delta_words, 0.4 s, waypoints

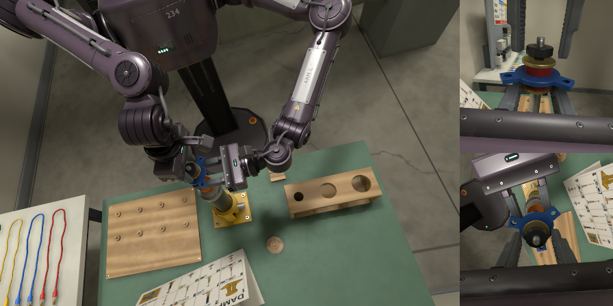R -217 552 219, 0 100 0, -5 0 -100, 43. L -216 612 220, -99 3 -16, -16 0 99, 40. Base. Camera 1745, -19 89 40, 98 21 0

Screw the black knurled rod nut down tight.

R right 0 ccw 54 L down 1 tipaway 0 close 9 B500500500
